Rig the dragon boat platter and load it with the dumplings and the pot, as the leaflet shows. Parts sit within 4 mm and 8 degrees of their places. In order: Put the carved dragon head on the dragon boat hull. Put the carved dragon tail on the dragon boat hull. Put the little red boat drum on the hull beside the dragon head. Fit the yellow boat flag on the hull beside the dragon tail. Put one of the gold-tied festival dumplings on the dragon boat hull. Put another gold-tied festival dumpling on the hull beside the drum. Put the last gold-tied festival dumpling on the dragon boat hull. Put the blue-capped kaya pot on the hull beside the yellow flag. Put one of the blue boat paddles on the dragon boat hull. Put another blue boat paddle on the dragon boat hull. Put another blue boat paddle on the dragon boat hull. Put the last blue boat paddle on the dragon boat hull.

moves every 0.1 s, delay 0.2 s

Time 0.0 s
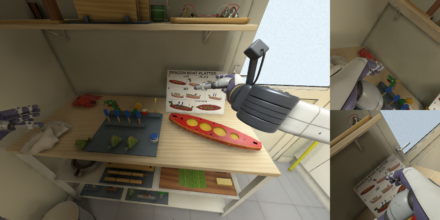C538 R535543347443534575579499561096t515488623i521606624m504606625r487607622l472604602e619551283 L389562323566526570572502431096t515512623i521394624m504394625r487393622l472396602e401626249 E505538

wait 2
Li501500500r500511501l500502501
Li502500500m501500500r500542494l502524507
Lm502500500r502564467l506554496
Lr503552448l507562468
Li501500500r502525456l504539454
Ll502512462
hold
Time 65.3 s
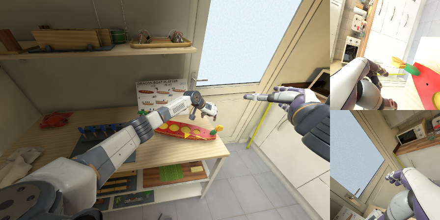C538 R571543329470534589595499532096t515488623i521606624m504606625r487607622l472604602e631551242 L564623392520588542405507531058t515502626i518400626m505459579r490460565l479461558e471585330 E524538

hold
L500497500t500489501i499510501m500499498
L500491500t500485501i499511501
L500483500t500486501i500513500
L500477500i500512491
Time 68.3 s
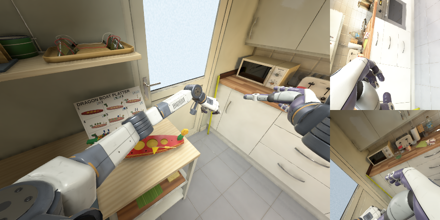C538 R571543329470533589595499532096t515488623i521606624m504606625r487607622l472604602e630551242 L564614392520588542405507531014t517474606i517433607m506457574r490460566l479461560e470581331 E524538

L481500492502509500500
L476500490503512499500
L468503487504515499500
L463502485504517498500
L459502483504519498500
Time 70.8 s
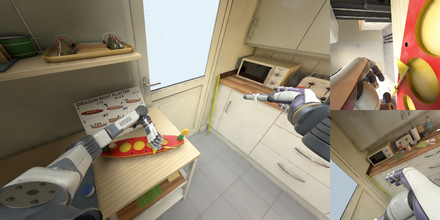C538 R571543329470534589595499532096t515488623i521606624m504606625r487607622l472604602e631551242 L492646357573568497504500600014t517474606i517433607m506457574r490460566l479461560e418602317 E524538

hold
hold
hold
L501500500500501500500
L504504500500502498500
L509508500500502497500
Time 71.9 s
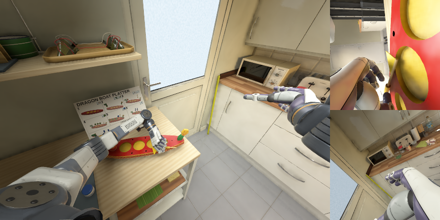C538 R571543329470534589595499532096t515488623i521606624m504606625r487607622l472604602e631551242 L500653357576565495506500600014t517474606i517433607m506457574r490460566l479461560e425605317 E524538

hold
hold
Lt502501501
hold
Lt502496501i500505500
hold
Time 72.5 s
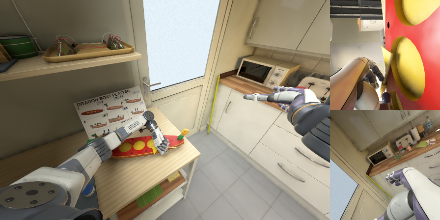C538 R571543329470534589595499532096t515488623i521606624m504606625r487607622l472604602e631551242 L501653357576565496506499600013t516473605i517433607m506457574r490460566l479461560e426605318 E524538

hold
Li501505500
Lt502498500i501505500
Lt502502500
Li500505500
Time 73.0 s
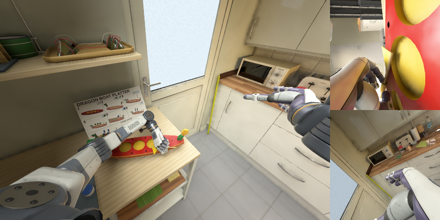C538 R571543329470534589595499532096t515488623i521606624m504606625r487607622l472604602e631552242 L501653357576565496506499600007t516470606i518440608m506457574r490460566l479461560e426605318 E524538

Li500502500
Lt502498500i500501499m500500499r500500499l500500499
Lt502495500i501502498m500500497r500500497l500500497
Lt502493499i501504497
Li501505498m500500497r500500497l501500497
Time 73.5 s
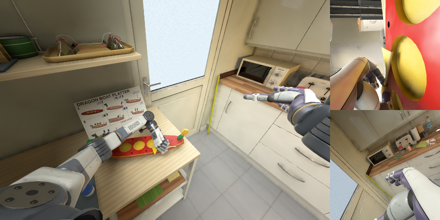C538 R571543329470533589595499532096t515488623i521606624m504606625r487607622l472604602e631551242 L501653357576565496506500600005t516469605i519443607m506457573r490460565l479461559e426605318 E524538

Lt502495499i501506498m500500497r500500497l501499497
L499500501m500500497r500500497
L499497501i501507497m500500497r500500497l500500498
L500494501m500500497r500500497l500500498
L500491501i501506497m500500497l500500498
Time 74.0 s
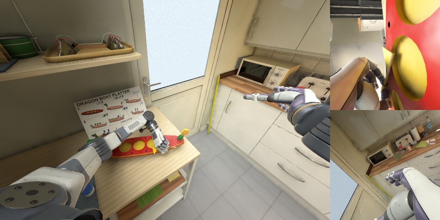C538 R571543329470534589595499532096t515488623i521606624m504606625r487607622l472604602e631551242 L501653356575566495506500600001t517466606i519443608m506457568r490460560l479460554e426605318 E524538

L500488500t500497498m500500497r500499497l500499498e495495503
L499486499t499499499i500503498r500499499e494494503
L499485500m500499499r500498500
L500486500t500499499m500499501l500500501
L501487500
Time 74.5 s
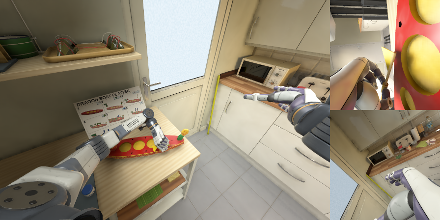C538 R571543329470533589595499532096t515488623i521606624m504606625r487607622l472604602e631551242 L501647357575566496506500600001t517466606i519443608m506456565r490459558l478459552e424603318 E524538

L500490500
hold
hold
hold
L501500500500499500500
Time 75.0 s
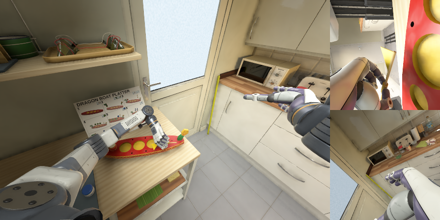C538 R571543329470534589595499532096t515488623i521606624m504606625r487607622l472604602e631552242 L501643357575565495506500600002t517466606i518443608m506456566r490458558l478459553e423602319 E524538

L501500500500498501500
L501499500500496502500
L500499500500495502500t499499499m500500501r499500501l501500501
L500499500500494503500
L500499500500493504500
L502498501500491504500
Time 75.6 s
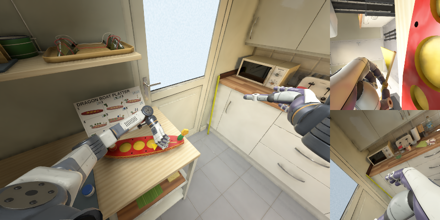C538 R571543329470534589595499532096t515488623i521606624m504606625r487607622l472604602e631552242 L501643357573568500500500600002t517466606i518443608m506456566r490458559l479459554e421602318 E524538

L502498501499489505500
L502498501499488506500
L502498500499487507500
L502497500499485507500
L502497501498484507500
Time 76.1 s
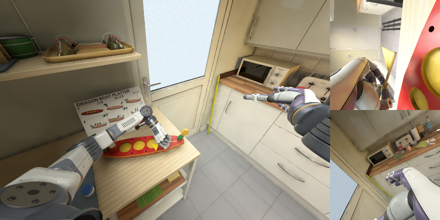C538 R571543329470534589595499532096t515488623i521606624m504606625r487607622l472604602e631552242 L502642358566574512481500598002t517466606i518443608m506456567r490458559l479459554e417602316 E524538

L502497502497483508500
L503498502497482508500e491495500
L503497502496482508500
L503497502496482508500
L503497502495482507500
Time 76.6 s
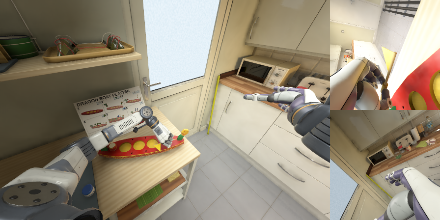C538 R571543329470534589595499532096t515488623i521606624m504606625r487607622l472604602e631551242 L502641359549583525453500588002t517466606i518443608m506456567r490458559l479459554e412601315 E524538

L503497502495482507500
L503497503494482507500
L504497503494482507500
L503498503494482506500
L503497503494481506500
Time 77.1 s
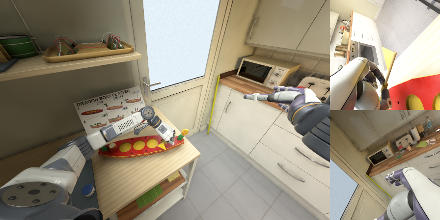C538 R571543329470534589595499532096t515488623i521606624m504606625r487607622l472604602e631551242 L503640361529591529429501570002t517466606i518443608m506456567r490458559l479459554e412599315 E524538

L503497504493481506500
L504497504492482505500
L503498504492482504500
L502498504492482504500
L502497504492482503500
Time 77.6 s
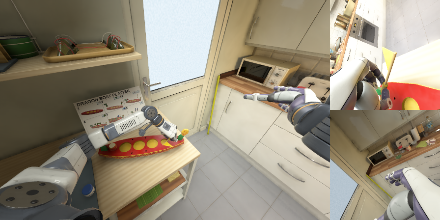C538 R571543329470534589595499532096t515488623i521606624m504606625r487607622l472604602e631551242 L504639362513596524410501544002t517466606i518443608m506456567r490458559l479459554e413599317 E524538

L503497504491482503500
L502498504491482502500
L502498504491482502500
L502498504491482502500
L502497504491482501500
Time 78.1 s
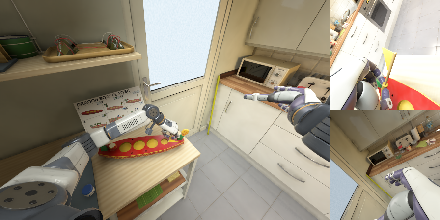C538 R571543329470534589595499532096t515488623i521606624m504606625r487607622l472604602e631551242 L504638364503599511401501515002t517466606i518443608m506456567r490458559l479459554e414598318 E524538

L502498504491481500500
L501498504491482499500
L501498504491482499500
L501498505492482499500
L501498505492481498500
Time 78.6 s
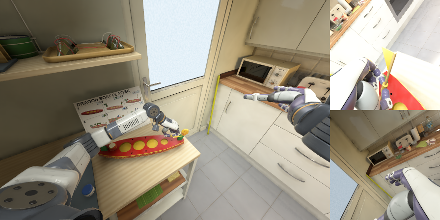C538 R571543329470534589595499532096t515488623i521606624m504606625r487607622l472604602e631551242 L505637365502600495401501484002t517466606i518443608m506456567r490458559l479459554e415599318 E524538

L501498504492482497500
L500498504491482497500
L500499504492482496500
L500499504492482496500
L500499504492482495500
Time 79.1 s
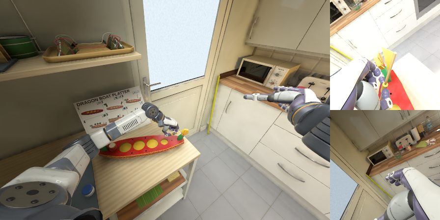C538 R571543329470534589595499532096t515488623i521606624m504606625r487607622l472604602e631551242 L506636367512598482413501451002t517466606i518443608m506456567r490458559l479459554e415600316 E524538

L500498504493482495500
L499498504493482494500
L499498503493482494500e492502493
L500499503494481493500
L500499503494481493500
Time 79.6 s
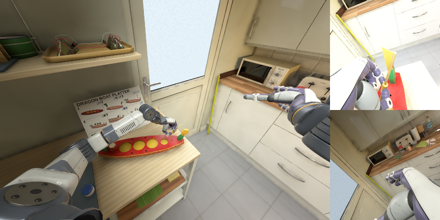C538 R571543329470534589595499532096t515488623i521606624m504606625r487607622l472604602e631551242 L506635368526594476430501429002t517466606i518443608m506456567r490458559l479459554e412603313 E524538

L500499502495482493500
L500498502495482493500
L500499502496482492500
L500499502496482492500
L500499502496482491500
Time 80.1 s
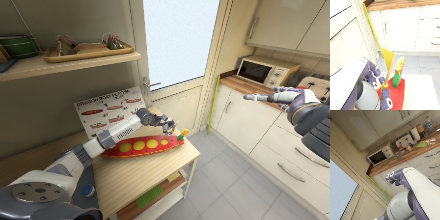C538 R571543329470534589595499532096t515488623i521606624m504606625r487607622l472604602e631552242 L507634370544587479456501410002t517466606i518443608m506456567r490458559l479459554e409606308 E524538

L500498502497482491500
L500499502498482491500
L500499501499482491500
L500499501499482491500
L501499501499482492500
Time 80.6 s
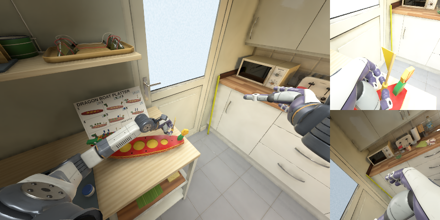C538 R571543329470534589595499532096t515488623i521606624m504606625r487607622l472604602e631552242 L508633371562578492485501401002t517466606i518443608m506456567r490458559l479459554e410613300 E524538

L501501501499483492500
L501506500500486493500
L500511500501490495500i501503499
L500515500501494497500
L500515500
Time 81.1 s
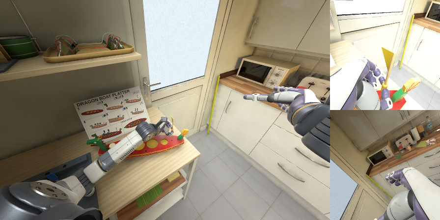C538 R571543329470534589595499532096t515488623i521606624m504606625r487607622l472604602e631552242 L508635372571570509511501401002t517466606i519443608m506456567r490458559l479459554e415623290 E524538

L500511500
hold
hold
hold
hold
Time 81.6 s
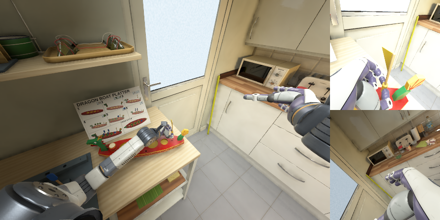C538 R571543329470534589595499532096t515488623i521606624m504606625r487607622l472604602e631552242 L508639372572569510513501401002t517466606i519443608m506456567r490458559l479459554e417625287 E524538

hold
hold
L501499500
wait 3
L499502499498499501500
L499503499497498501500
L500503498497497501500
L500503498497498501500
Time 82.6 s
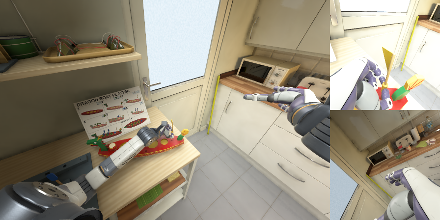C538 R571543329470534589595499532096t515488623i521606624m504606625r487607622l472604602e631552242 L508639372571570510514500401002t517466606i519443608m506456567r490458559l479459554e417625288 E524538

L500504498498499501500
L500504500
hold
L500501500
hold
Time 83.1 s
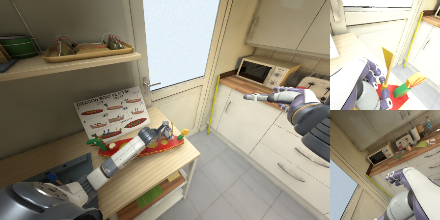C538 R571543329470534589595499532096t515488623i521606624m504606625r487607622l472604602e631552242 L508641372570571509516497401002t517466606i519443608m506456567r490458559l479459554e418625287 E524538

hold
L500501500
L500502500
L500504500
L500505499
L500507499
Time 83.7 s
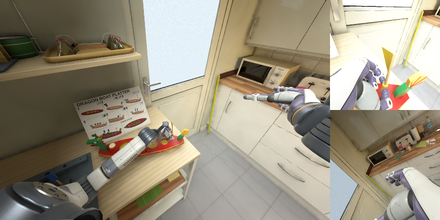C538 R571543329470534589595499532096t515488623i521606624m504606625r487607622l472604602e631552242 L508642371570571509516497401002t517466606i519443608m506456567r490458559l479459554e418626287 E524538

L500509500
L500510500
L500510500
L500508500
L500507500
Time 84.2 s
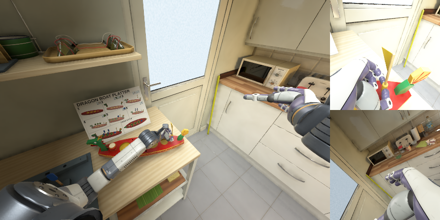C538 R571543329470534589595499532096t515488623i521606624m504606625r487607622l472604602e631552242 L508646371570570509516497401002t517466606i519443608m506456567r490458559l479459554e419626285 E524538

hold
hold
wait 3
L500501500
hold
hold
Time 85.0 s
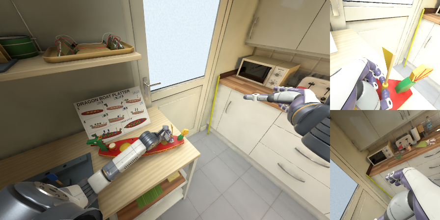C538 R571543329470534589595499532096t515488623i521606624m504606625r487607622l472604602e631552242 L508647371570571509516497401002t517466606i519443608m506456567r490458559l479459554e419627285 E524538

Li500502499
L500500501t499500500i500501500
Lt500502500i500498500
Lt500505500i500496500
Lt500509501i499490499m500500502r500500502l500501501
Lm500501504r500502503l500502503
Lt501502500m500501505r500502503
Lm500500505r500502503l501501503
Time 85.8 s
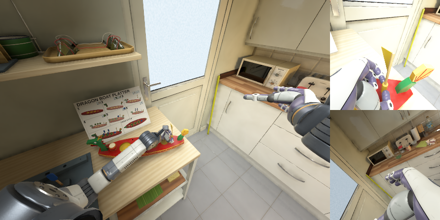C538 R571543329470534589595499532096t515488623i521606624m504606625r487607622l472604602e631552242 L508648371570571509516497401012t516473606i519436608m506456568r490458560l479460555e419627285 E524538

Li499500501r500500502
Lt500499500m500500502r500500502
L500499499r500500502l500500501
Lr500500502l500500501e498499502
hold
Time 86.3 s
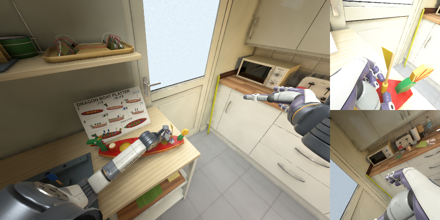C538 R571543329470534589595499532096t515488623i521606624m504606625r487607622l472604602e631552242 L508647371570570509516497401013t517473606i517433608m506456574r490460565l479461559e419627285 E524538

hold
hold
L496496500
L492492499
L487487499
L484484498
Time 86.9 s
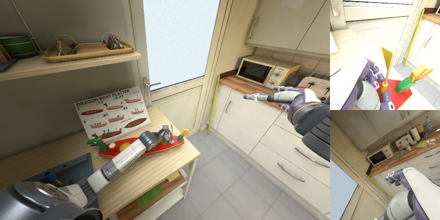C538 R571543329470534589595499532096t515488623i521606624m504606625r487607622l472604602e630551242 L507646371570570509516497401013t517473606i517433608m506457574r490460566l479461559e417626285 E524538

L484484498
L487487499
L493493499
hold
hold
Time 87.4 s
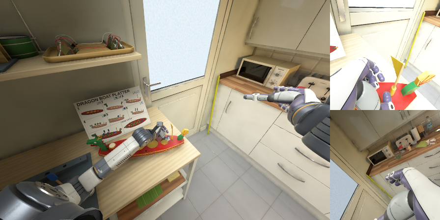C538 R571543329470534589595499532096t515488623i521606624m504606625r487607622l472604602e631551242 L501639370570570510516497401013t517473606i517433608m506457574r490460566l479461559e411623285 E524538

hold
Lt500501501i500499502m500500501
Lt501506509i500491510m499499512
Lt500520517i500477517m498486535
Lt500531516i504467513m499463547
Lt500531508m501442538
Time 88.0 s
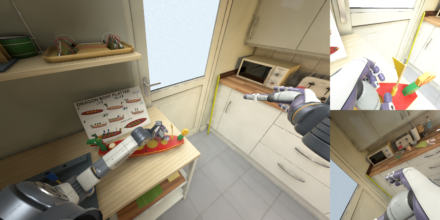C538 R571543329470534589595499532096t515488623i521606624m504606625r487607622l472604602e631551242 L500639370570571509516497401025t518479615i517423619m506456588r490460566l479461559e411623285 E524538

Lt498521500i506488500m502457518
Li504494499m501472502
Lt498504499m500488499
Lt499502500
hold
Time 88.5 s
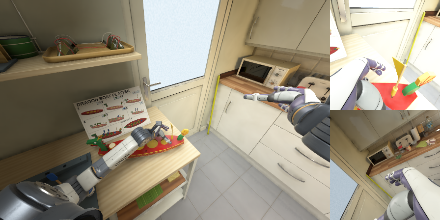C538 R571543329470534589595499532096t515488623i521606624m504606625r487607622l472604602e631551242 L500639370570571509516497401096t516511623i523395624m506397625r490460566l479461559e411623285 E524538

hold
hold
L495499499501502502500t500488501i500515501m500512500
L489499498501504504500
L481498496501506506500t500487501i500513501m500511500
L475498494501508508500t500489500i500504500m500511500
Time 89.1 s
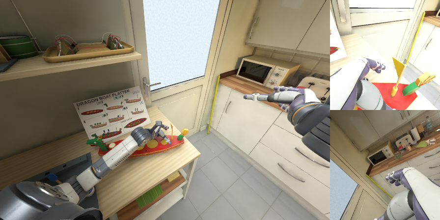C538 R571543329470534589595499532096t515488623i521606624m504606625r487607622l472604602e630551242 L499639370569572509515498401090t515506624i524403626m506400626r490460566l479461559e408621286 E524538

L468497493502510510500t500494500i500505500m500505500
L463497492503512512500t500495500i500503500m500505500e458461506
L460497491504514513500i500500499m500501500
L460497490504514513500t500493500i500501500m500504499r500499499l500499499
L463498491504513512500t500498500m500501500r500499500l500499500
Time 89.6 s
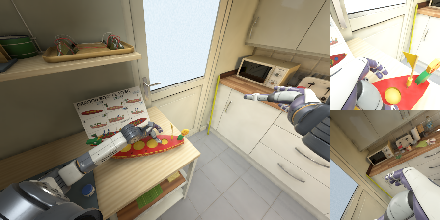C538 R571543329470533589595499532096t515488623i521606624m504606625r487607622l472604602e631551242 L484638366557582501499502400067t515494624i524413626m506412626r490460566l479461559e390606288 E524538

L467498492504512510500t500501500l500500501
L474498494504510508500t500503500r500500501
L481498495503507506500
L489499497
hold
